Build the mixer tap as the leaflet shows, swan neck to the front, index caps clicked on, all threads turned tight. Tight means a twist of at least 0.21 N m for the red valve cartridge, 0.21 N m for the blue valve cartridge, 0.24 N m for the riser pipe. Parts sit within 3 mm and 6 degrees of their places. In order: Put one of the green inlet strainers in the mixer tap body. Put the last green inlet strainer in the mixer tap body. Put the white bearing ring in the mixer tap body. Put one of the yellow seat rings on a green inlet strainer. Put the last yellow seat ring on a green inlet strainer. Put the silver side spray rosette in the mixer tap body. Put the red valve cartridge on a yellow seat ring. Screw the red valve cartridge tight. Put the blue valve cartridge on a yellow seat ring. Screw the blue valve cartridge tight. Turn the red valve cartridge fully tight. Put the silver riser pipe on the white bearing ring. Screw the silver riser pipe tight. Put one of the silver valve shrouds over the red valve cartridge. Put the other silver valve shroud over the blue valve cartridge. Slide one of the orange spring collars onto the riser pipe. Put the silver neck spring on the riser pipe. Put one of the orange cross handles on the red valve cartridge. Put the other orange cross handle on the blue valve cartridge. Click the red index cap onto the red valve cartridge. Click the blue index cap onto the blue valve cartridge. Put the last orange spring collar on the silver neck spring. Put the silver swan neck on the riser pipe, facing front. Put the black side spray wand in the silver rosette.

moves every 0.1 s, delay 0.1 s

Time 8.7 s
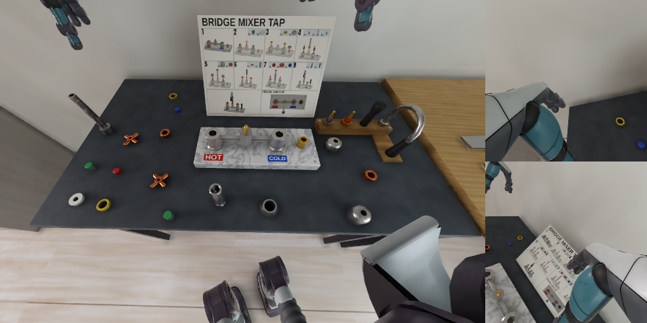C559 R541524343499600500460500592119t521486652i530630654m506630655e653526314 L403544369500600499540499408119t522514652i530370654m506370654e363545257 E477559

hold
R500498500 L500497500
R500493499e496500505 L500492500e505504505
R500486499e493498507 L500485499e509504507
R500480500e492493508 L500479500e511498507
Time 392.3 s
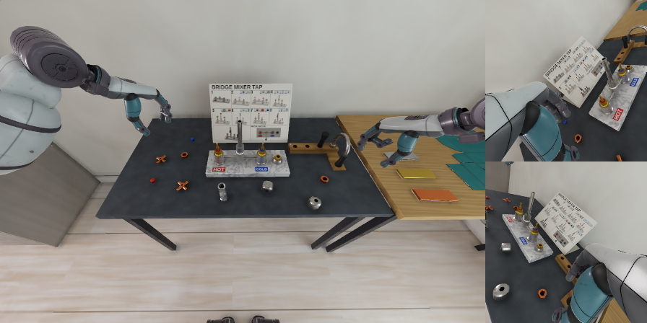C549 R611599344494600498448499585039t521517653i521599655m509554593e678532222 L431584359500600500456500410061t521483653i534402654m509402655e351581261 E500550

R496500504
R496500504500499499500
R496500504500499499500
R497500505500499499500
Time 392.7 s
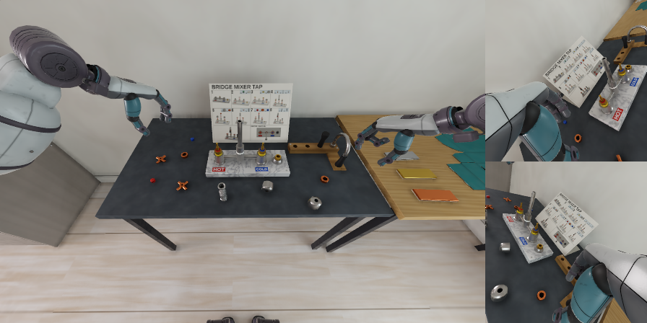C549 R610599346495600498446499584039t521517653i521599655m509554593e679535224 L431584359500600500456500410061t521483653i534402654m509402655e351581261 E500550

R497500505500499499500
R496500504501499499500
R496499503501499499500
R497499503500498499500
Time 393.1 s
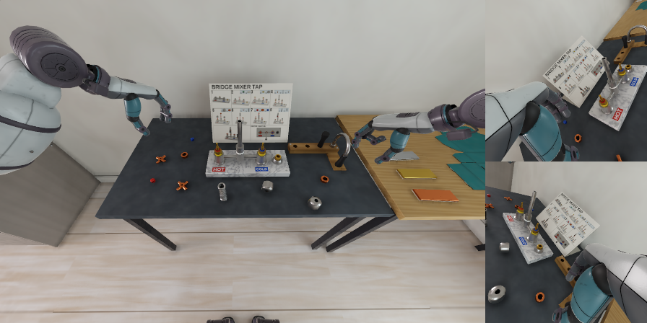C549 R608598348497600499445499584039t521517653i521599655m509554593e678537227 L431584359500600500456500410061t521483653i534402654m509402655e351581261 E500550

R497499504
R497499504500499499500
R497499504501499499500
R497499503
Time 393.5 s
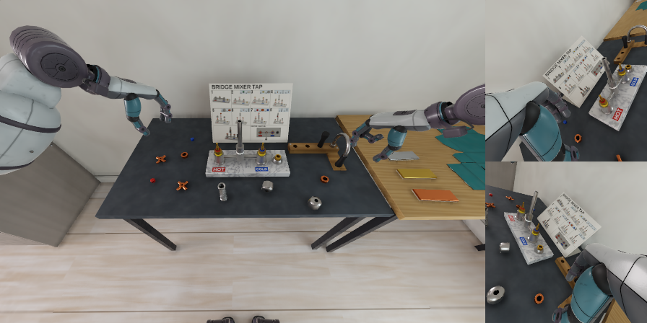C549 R607598349498600499444500583039t521517653i521599655m509554593e678540229 L431584359500600500456500410061t521483653i534402654m509402655e351581261 E500550

R497499502500499499500e500499504 Le500501500
R497499502
hold
R498499502500499499500
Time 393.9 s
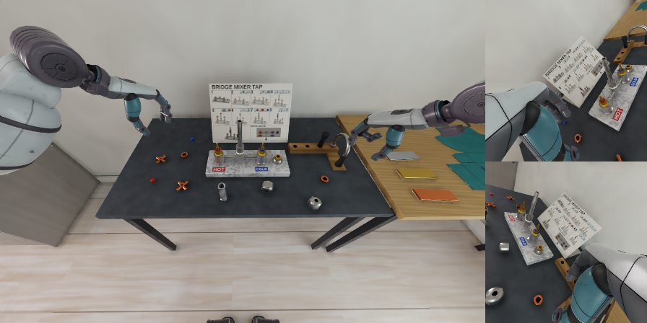C549 R606598350499600500443500582039t521517653i521599655m509554593e678541231 L431584359500600500456500410061t521483653i534402654m509402655e351581261 E500550

R498499502
hold
hold
R500500501
hold
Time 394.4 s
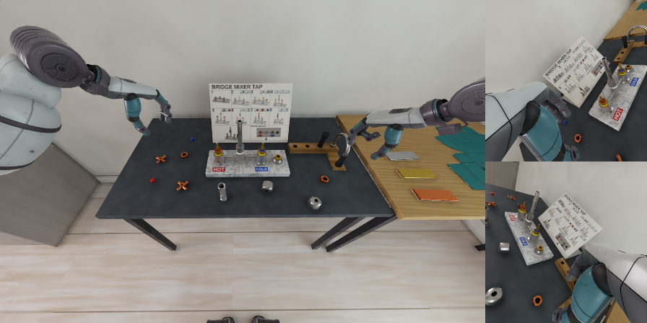C549 R605597351500600500442500582039t521517653i521599655m509554593e678541232 L431584359500600500456500410061t521483653i534402654m509402655e351581261 E500550

hold
hold
Li500498501m500501499
Lt500507502i497491502m499513494
Lt500518501i494480501m498532476
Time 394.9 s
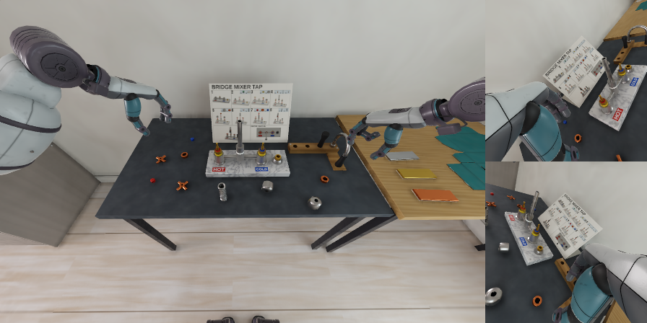C549 R605597351500600500442500582039t521517653i521599655m509554593e678541232 L431584359500600500456500410061t521483653i534401655m509402654e351581261 E500550

Lt501522500i492478499m499539454
Lt500523498i491483498m500529449
Lt500516498i493487497m501513464
Lm501503484
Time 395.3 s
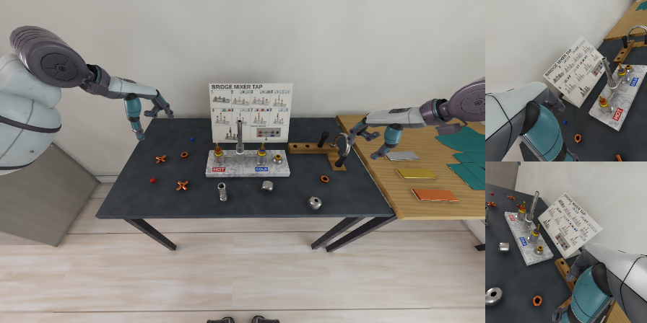C549 R605597351500600500442500582039t521517653i521599655m509554593e678541232 L431584359500600500456500410075t522505654i525377655m508443610e351581261 E500550

Lm500501494
hold
L502501499500501500500t500496501i500503501m500500499
L505503498501502501500t500492501i500507501
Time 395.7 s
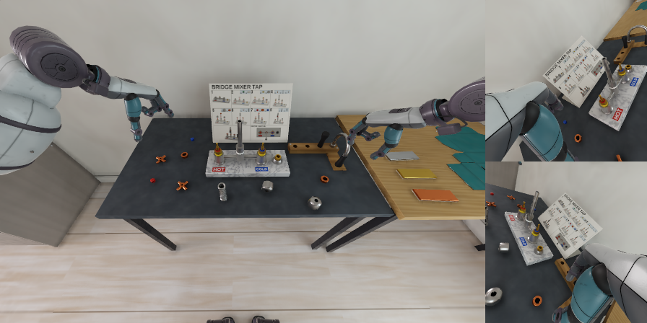C549 R605597351500600500442500582039t521517653i521599655m509554593e678541232 L431584359500600500456500410084t522513652i522372653m508446593e351581261 E500550

L512506497501504502500t500489501i500510501
L520510494502507504500t500489500i500510500
R500500500 L529514491503510506500t500489500i500510500
L535517489505512507500t500489500i500510500
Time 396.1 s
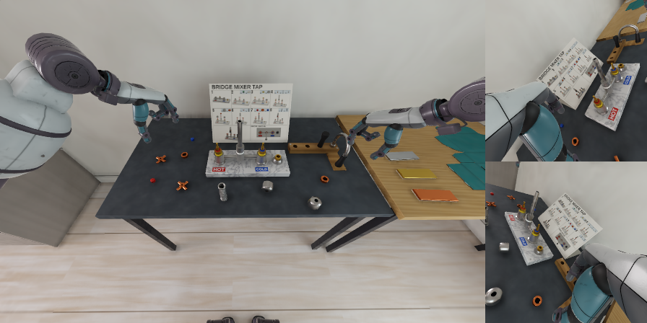C549 R605597351500600500442500582039t521517653i521599655m509554593e678541232 L437587358496600503449500414065t522501653i522384655m508446593e352583262 E500550

L541520488505514507500t500489500i500511500
L543522487506515507500t500489500i500511500
L544522486506516507500t500497500i500502500m500500499
L543522485507516506500t500492500i500506500m500500497
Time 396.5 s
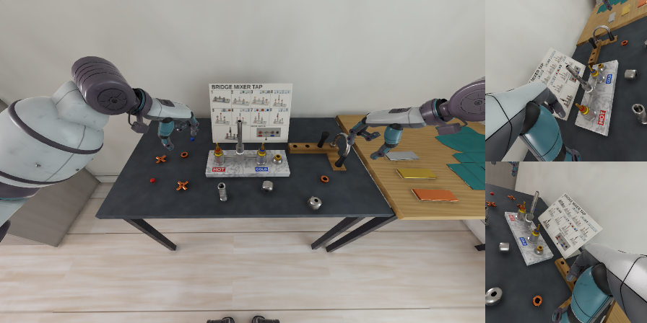C549 R605597351500600500442500582039t521517653i521599655m509554593e678541232 L452595354487599511434500425048t522489653i522396655m508446593e358589268 E500550

L543522485507516506500t500499500i500502500m501500500
L543523485508516505500t500501500i499500500m500500501
L543522486508516505500t500495500i500505500m500500501
L542523486508515504500t500499500i500501500m500500501
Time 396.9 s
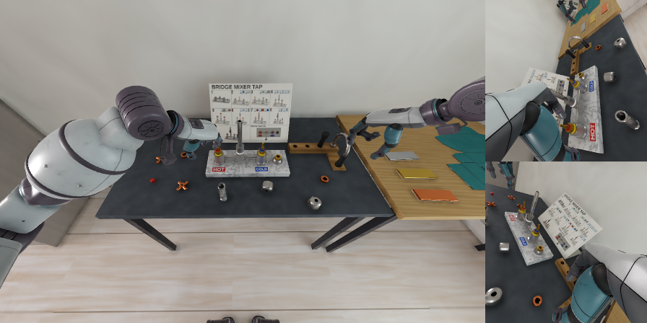C549 R605597351500600500442500582039t521517653i521599655m509554593e678541232 L472605348482595527417500445043t522486653i521399655m509446593e366596273 E500550

L542522486508515504500t500496500i501504500m500500499
L542522485509516504500t500501500i500498500m500500501
L542522485509516503500
L541523486509516502500
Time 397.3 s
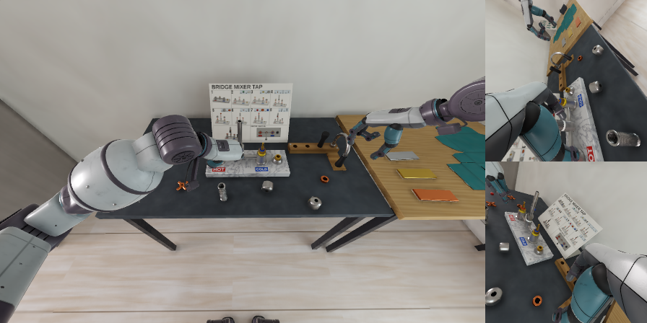C549 R605597351500600500442500582039t521517653i521599655m509554593e678541232 L491614343484589542406499465039t522483653i522402655m509446593e375605277 E500550

L541523486509516501500
L541523486510516501500m500500499
L541523486510516501500
L540523486509516500500
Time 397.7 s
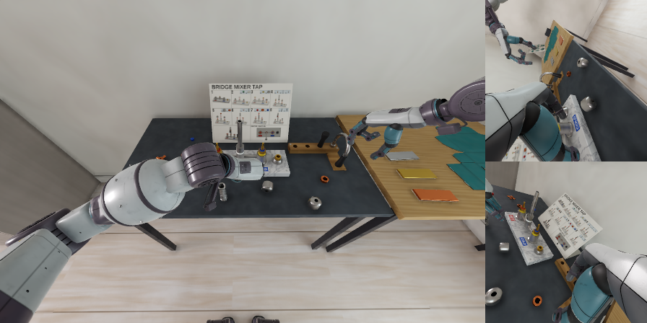C549 R605597351500600500442500582039t521517653i521599655m509554593e678541232 L509624338492582557401500487040t522484653i521400655m509446593e383613278 E500550

L539524486509515499500
L537526487509515499500
L531528490507512499500
L520529494505508499500e504508493
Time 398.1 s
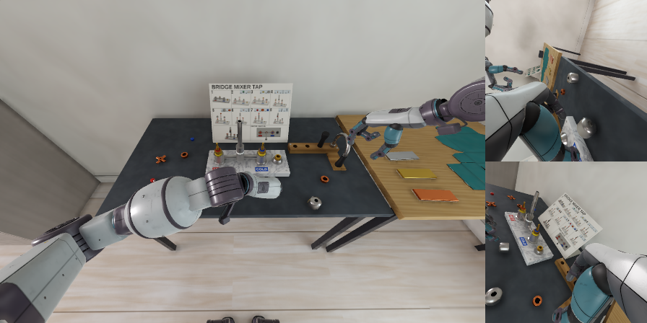C549 R605597351500600500442500582039t521517653i521599655m509554593e678541232 L526634333506574568400499509040t522484653i521400655m509446593e390620277 E500550

L510526497503505499500
L503519499
L500511500
hold
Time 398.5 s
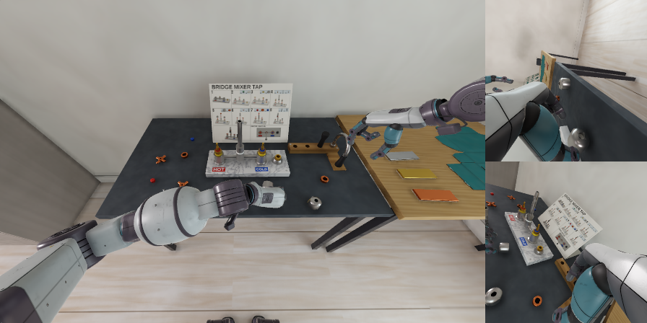C549 R605597351500600500442500582039t521517653i521599655m509554593e678541232 L530643331510571570401500515040t522484653i521400655m509446593e392623274 E500550

hold
hold
L499502502500501500500
L498504505500503500500
L498509510499505500500
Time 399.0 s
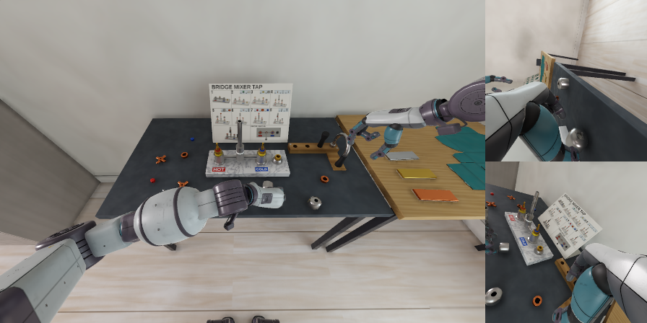C549 R605597351500600500442500582039t521517653i521599655m509554593e678541232 L530644332511571570401500516040t522484653i521400655m509446593e391623273 E500550

L498513514499505500500
L500516515500504500500
L502515514
L503512512
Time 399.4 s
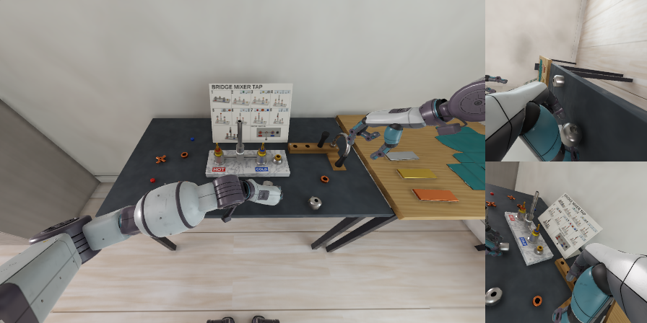C549 R605597351500600500442500582039t521517653i521599655m509554593e678541232 L530650337515571569402500522040t522484653i521400655m509446593e389619276 E500550

L502508508
L501504504
hold
hold
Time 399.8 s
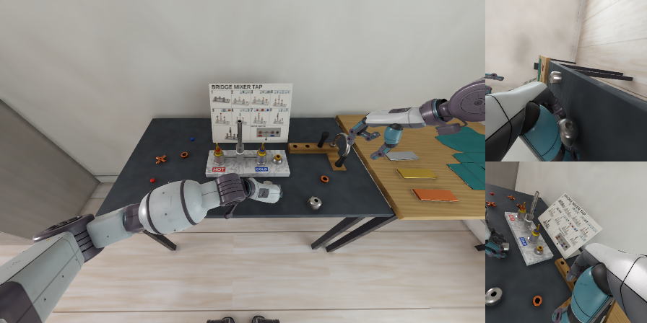C549 R605597351500600500442500582039t521517653i521599655m509554593e678541232 L531653340516571569403500522040t522484653i521400655m509446593e390619277 E500550

Lt500498500i500502500
Lt500495500i500505500
hold
Lt499496500i500505500
Lt499496500i500505500
Li501505500
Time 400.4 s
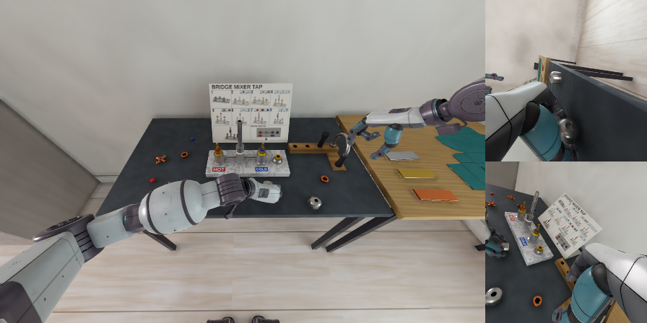C549 R605597351500600500442500582039t521517653i521599655m509554593e678541232 L531653340516571569403500522034t522479653i522405655m509446593e390619277 E500550

Lt500496500i500505500
Lt501496500i501505500
Lt500496500i500505500
Lt500496500i500501500
